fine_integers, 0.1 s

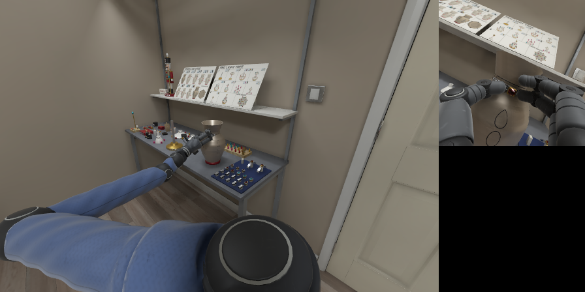R 452 -984 966, -25 -93 28, -86 35 37, 21, tips 0 -23 158, 15 21 160, -15 21 160. Base. Head -72 22. Camera 84 -94 1284, 28 -88 -38, -95 -31 0
45212,-98429,96632,10007,-8748,7713,2087,0,-2269,15837,1517,2064,16020,-1517,2071,16026,0,0,0,-12595,3897

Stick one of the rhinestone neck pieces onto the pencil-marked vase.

45029,-98673,96739,10007,-8750,7713,2077,0,-2249,15897,1517,1997,15960,-1517,2151,16015,2,5,3,-12579,3901
